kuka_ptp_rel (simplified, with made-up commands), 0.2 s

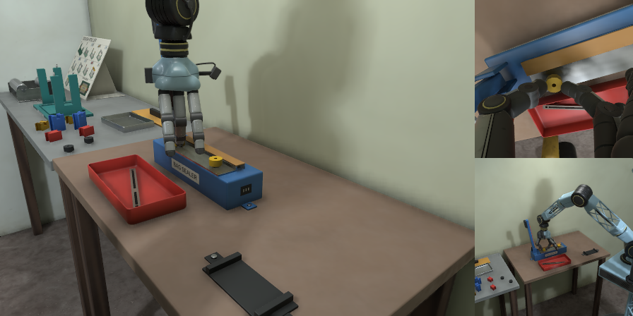R joints -33 45 -25 93 25 48 125, 756 198 98, 0 1 -100, -62 -79 -1, 20, tips 0 -22 175, 30 109 169, 0 21 177, -30 109 168. Torso joints 531. Camera 171 -388 355, 76 54 -36, 58 -81 1

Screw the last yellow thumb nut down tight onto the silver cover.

PTP_REL {A1 -2.93, A2 1.24, A3 -4.52, A4 -0.18, A5 4.18, A6 1.48, A7 16.26}
GRIP(4.5)
SET_index({index_x 0.0, index_y -5.0, index_z 3.4})
SET_ring({ring_x 0.0, ring_y -4.9, ring_z 3.3})
